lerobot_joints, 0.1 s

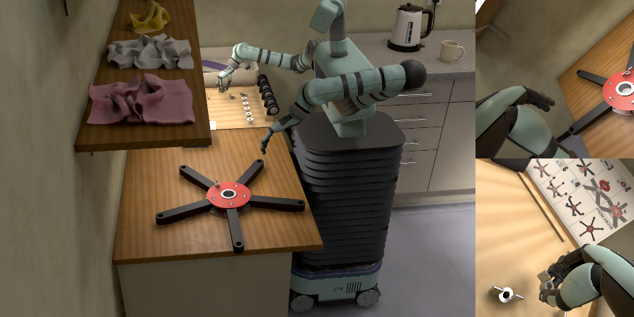R joints 5 57 21 90 96 -82 -4, 446 -533 56, 0 0 -100, 96 28 0, 9, tips 12 28 105, 21 49 105, 5 49 105. L joints 63 142 -57 125 -82 51 -172, 360 469 312, 0 0 -100, -98 -18 0, 81, tips 13 10 103, 18 -89 104, 3 -90 105. Torso joints 213. Base. Camera 625 1793 1123, -9 -84 -54, -99 10 0
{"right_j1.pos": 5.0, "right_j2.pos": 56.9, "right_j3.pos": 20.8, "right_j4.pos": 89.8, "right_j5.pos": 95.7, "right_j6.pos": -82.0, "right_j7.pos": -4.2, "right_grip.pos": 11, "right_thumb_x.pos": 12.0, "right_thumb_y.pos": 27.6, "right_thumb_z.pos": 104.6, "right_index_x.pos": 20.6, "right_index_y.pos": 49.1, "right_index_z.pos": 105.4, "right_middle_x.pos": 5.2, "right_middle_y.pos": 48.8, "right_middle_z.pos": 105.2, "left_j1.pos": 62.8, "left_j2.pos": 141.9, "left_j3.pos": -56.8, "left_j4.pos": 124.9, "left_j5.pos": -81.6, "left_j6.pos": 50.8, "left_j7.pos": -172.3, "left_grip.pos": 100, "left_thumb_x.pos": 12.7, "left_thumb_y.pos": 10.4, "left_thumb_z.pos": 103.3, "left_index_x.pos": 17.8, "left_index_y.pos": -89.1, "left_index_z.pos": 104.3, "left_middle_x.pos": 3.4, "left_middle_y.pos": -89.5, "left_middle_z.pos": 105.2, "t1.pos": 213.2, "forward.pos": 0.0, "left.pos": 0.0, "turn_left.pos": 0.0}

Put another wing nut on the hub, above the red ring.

{"right_j1.pos": 4.7, "right_j2.pos": 62.0, "right_j3.pos": 22.3, "right_j4.pos": 92.2, "right_j5.pos": 100.5, "right_j6.pos": -84.9, "right_j7.pos": 0.7, "right_grip.pos": 0, "right_thumb_x.pos": 13.5, "right_thumb_y.pos": 41.4, "right_thumb_z.pos": 100.0, "right_index_x.pos": 19.3, "right_index_y.pos": 41.9, "right_index_z.pos": 103.6, "right_middle_x.pos": 4.9, "right_middle_y.pos": 42.7, "right_middle_z.pos": 102.3, "left_j1.pos": 62.8, "left_j2.pos": 141.8, "left_j3.pos": -56.8, "left_j4.pos": 124.9, "left_j5.pos": -81.5, "left_j6.pos": 50.9, "left_j7.pos": -172.3, "left_grip.pos": 100, "left_thumb_x.pos": 12.7, "left_thumb_y.pos": 10.3, "left_thumb_z.pos": 103.3, "left_index_x.pos": 17.8, "left_index_y.pos": -89.0, "left_index_z.pos": 104.3, "left_middle_x.pos": 3.4, "left_middle_y.pos": -89.5, "left_middle_z.pos": 105.3, "t1.pos": 212.8, "forward.pos": 0.0, "left.pos": -0.1, "turn_left.pos": 0.0}
